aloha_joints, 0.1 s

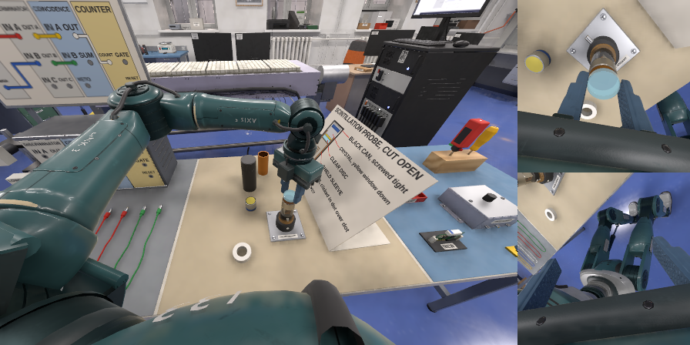R joints 49 102 -29 126 -44 85 -141, 279 -292 274, -2 53 -85, -12 -84 -52, 110. L joints 97 22 -94 99 -84 88 -138, 433 41 153, 0 0 -100, -56 -83 0, 36. Torso joints 404. Base. Head 18 41. Camera 109 26 499, 72 23 -66, 31 -95 0
[1.689, 0.385, -1.639, 1.722, -1.466, 1.535, -2.410, 0.33, 0.852, 1.773, -0.509, 2.204, -0.766, 1.491, -2.459, 1.00, 0.404, 0.000, 0.000, 0.000, 0.316, 0.716]

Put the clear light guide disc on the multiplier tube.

[1.682, 0.390, -1.644, 1.726, -1.476, 1.526, -2.410, 0.25, 0.851, 1.773, -0.509, 2.203, -0.767, 1.491, -2.459, 1.00, 0.404, 0.000, 0.000, 0.000, 0.316, 0.716]
